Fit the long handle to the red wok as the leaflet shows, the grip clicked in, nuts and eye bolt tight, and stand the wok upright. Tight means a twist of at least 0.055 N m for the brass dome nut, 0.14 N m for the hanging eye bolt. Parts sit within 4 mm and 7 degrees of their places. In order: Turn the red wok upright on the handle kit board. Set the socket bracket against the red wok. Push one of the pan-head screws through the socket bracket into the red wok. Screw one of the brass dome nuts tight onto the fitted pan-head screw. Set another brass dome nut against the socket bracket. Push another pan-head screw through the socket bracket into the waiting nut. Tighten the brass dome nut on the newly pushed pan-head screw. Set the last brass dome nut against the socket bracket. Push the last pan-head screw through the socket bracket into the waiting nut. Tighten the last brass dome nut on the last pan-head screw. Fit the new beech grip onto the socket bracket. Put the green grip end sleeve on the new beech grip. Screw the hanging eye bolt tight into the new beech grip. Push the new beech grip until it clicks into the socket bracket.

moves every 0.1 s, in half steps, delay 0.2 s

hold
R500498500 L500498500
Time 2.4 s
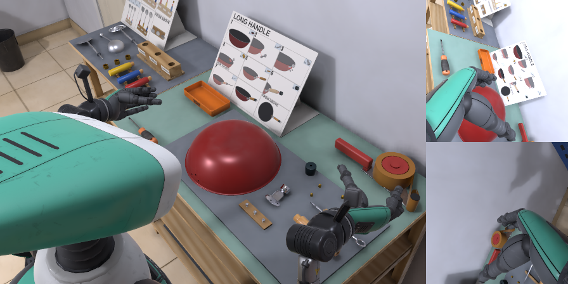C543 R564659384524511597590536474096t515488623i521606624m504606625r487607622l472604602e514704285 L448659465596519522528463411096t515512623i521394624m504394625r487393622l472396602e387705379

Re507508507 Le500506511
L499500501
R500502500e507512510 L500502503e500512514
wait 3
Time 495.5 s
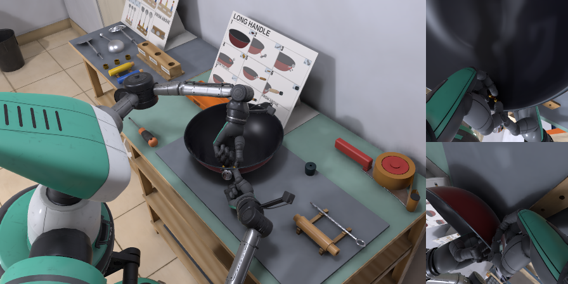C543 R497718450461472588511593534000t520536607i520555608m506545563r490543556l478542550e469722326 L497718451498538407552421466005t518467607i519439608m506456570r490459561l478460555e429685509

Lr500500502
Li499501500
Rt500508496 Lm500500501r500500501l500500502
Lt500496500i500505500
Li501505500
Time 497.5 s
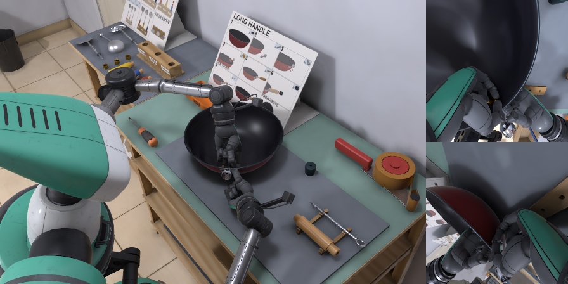C543 R497718450461472588511593534000t518536607i520554608m506545563r490543556l478542550e469722326 L497719451497538407475410464000t518465606i519445607m507456566r491459559l479460553e413682514

L501500499497532415500t500493496
L501500499498528425500t500492496i501507496r500499499l500499499
L501500501499520443500m500499499r500499499
L501500501498510472500
L500500500499502493500
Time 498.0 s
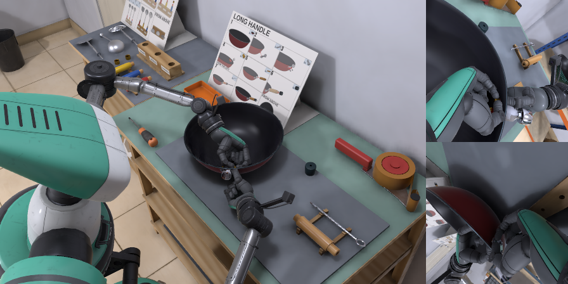C543 R497718450461472588511593534000t518536607i520554608m506545563r490543556l478542550e469722326 L498719451497538408408462488000t518465606i519445607m507455563r490458556l478458551e396676515

hold
hold
Lt500493496i501506497
Lt500497499i501502499
L499500501t500501500i500499500
hold
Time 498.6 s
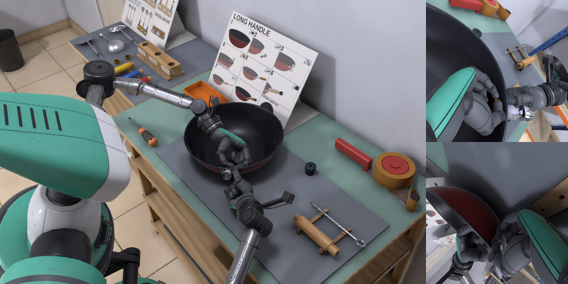C543 R497718450461472588511593534000t518536607i520554608m506545563r490543556l478542550e469722326 L498719451497538408407465489000t518465606i519445607m507455563r490457556l478458551e396676515

L500500500t499502500i499498500
Lt499503500i499497500
hold
Lt500502500
Rt502509495 L499498499499500501500
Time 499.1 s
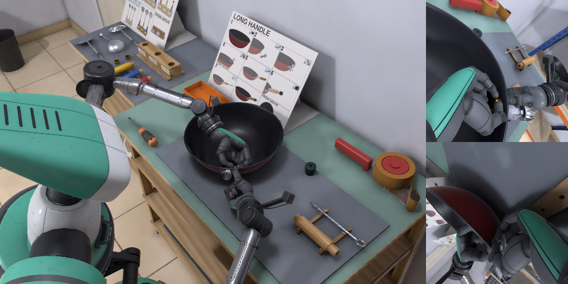C543 R497718450461472588511593534000t518536607i520554608m506545563r490543556l478542550e469722326 L498719451497538408407465489003t518467606i519443608m507455563r490457556l478458551e396676515

L499498499499492523500t500501500
L496498498501480551500
L496500498502472567500t500499500
L497500500503466582500t500498500
L497498500504460598500i500498500m500500501r500500501l500500501
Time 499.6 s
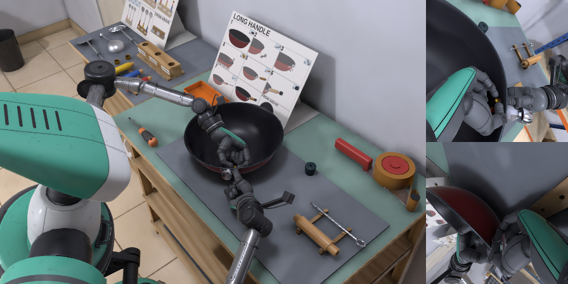C543 R497718450461472588511593534000t519536607i520555608m506545563r490543556l478542550e469722326 L497719451496537407416449483006t519469606i518442607m507455563r490457556l478458551e397676515

L497496500504456606500m500501502r500501501l500501501e594532491
L499496499504456609500m500501505r500503503l500501501
L500494497502458610500t499500500m500500506r500502506l500501503
L497498497502458610500m500500506l501502506
L497496497503472579500m500500505
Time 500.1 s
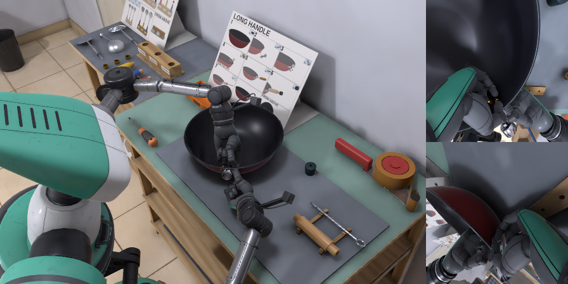C543 R497718450461472588511593534000t519536607i520555608m506545563r490543556l478542550e469722326 L497719451499537407495407463004t519467606i518440607m507455565r490459558l478459552e415683514

L500496497502490534500m500500502r500500502l500500503
L499498499500498508500m500500502r500500502l500500502
Lr500500502
Lr500500502
Lt500499500i500500501m500501502l501500501
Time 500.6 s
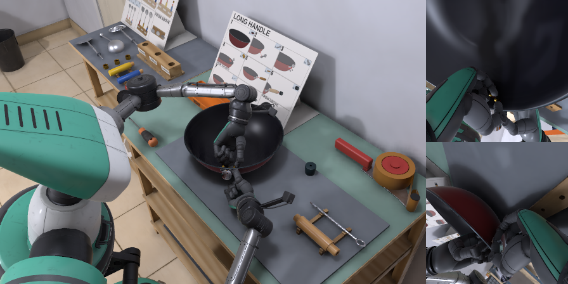C543 R497718450461472588511593534000t519536607i520555608m506545563r490543556l478542550e469722326 L497718451497538408552422466004t518467606i518440607m507456572r490460564l478460558e430687509

Lt500495500i500504500r500500501
hold
Li500505500
Lt500503500i500505500
L499500499t500501499i500501499
Lt501497497i501503497m500500498r500500498l500500498
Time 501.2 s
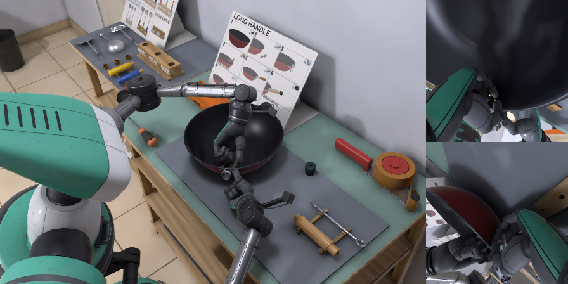C543 R497718450461472588511593534000t519536607i520555608m506545563r490543556l478542550e469722326 L497718451497538408552422466000t517464607i518443608m507457574r490460566l479461559e430687509

Lt501495497i501504497m500500497r500500497
L499498499t500498499i500502499m500500497l501500497
Lm500500497r500500497
L499498499500500497500m500500497r500500497l501500498
L500500500500514467500t500497499m500500497l500500498
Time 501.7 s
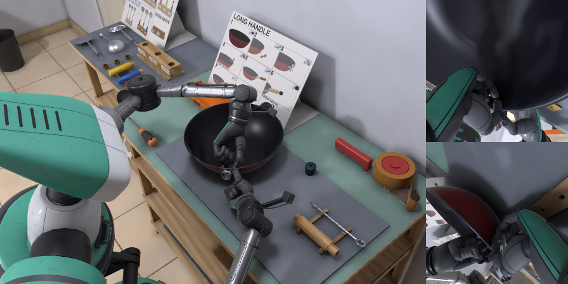C543 R497718450461472588511593534000t519536607i520555609m506545563r490543556l478542550e469722326 L497718451497538408552422466000t518464605i519445607m507457571r490460563l479461557e430687509

L500502500498530425500m500500497r500499497l500500498e436480525
L499502501496540399500i500503499m500500497l500499498
L499502501498544392500t501496499m500500497r500499498
L500502500498544390500t501495498i501504498r500499498l500499498
L501500499498544390500t501494497i501504498m500499498
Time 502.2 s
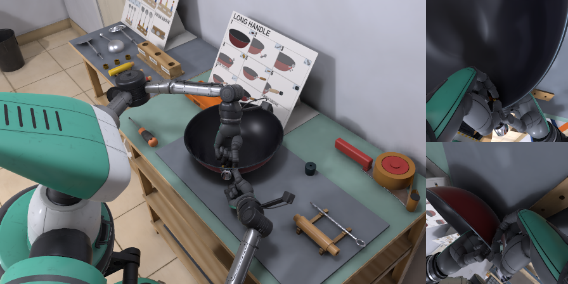C543 R497718450461472588511593534000t519536607i520555609m506545563r490543556l478542550e469722326 L497719451497537407506407463000t517464606i519445607m507456567r490459559l479460554e418684513

L501500499497540401500t501493497i501505498m500499498r500499498l500499498
L501500499498532416500i501506498
L501500499498528425500r499499499
L500500500499520446500r499499499
L500502500499508476500t501493496i501506497
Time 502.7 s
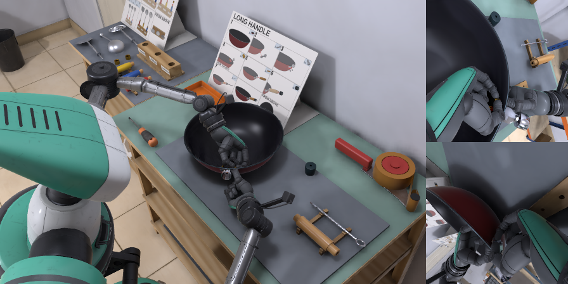C543 R497718450461472588511593534000t519536607i520554608m506545563r490543556l478542550e469722326 L497719451496538407419444481000t518464606i519445607m507455563r490458557l478459551e398677515

hold
hold
Lt500494497i500504498
L500500500t500498499i500501499
Lt500501500i500499500
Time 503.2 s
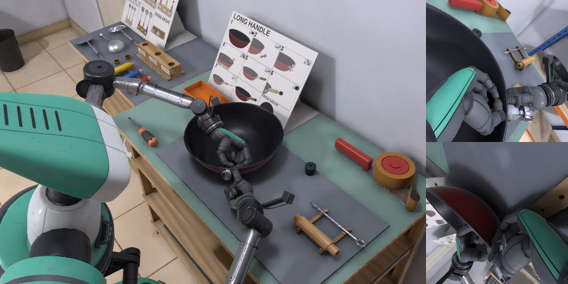C543 R497718450461472588511593534000t519536607i520554608m506545563r490543556l478542550e469722326 L498719451497538408407465489000t518464606i519445607m507455563r490457556l478459551e396676515

Lt500502500i500498500
Lt500503500i500498500
Li500497500
Lt500502500
hold
